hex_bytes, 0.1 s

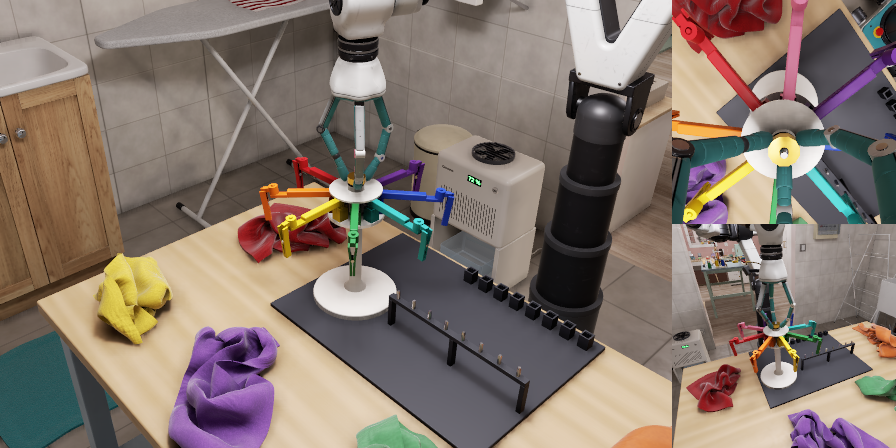R 32 556 1011, 0 100 0, 89 0 -46, 25, tips 0 -18 199, 17 9 199, -16 9 199. Base. Camera 803, 0 54 84, 100 0 0

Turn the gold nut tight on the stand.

8008008008047FD9BEF26800800800800800800800800800800800800
